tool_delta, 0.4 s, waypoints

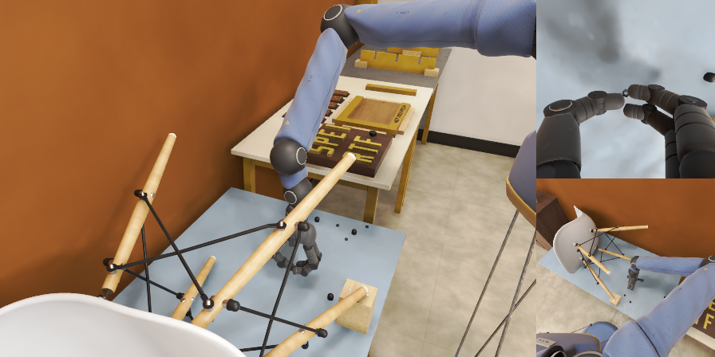R 73 842 899, 0 100 0, 96 0 -29, 1, tips 0 -13 158, 15 12 161, -15 8 159. Base. Camera 889, 0 51 86, 100 0 0

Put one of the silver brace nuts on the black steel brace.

R507481346553499489499t500503498i500496498m500500500
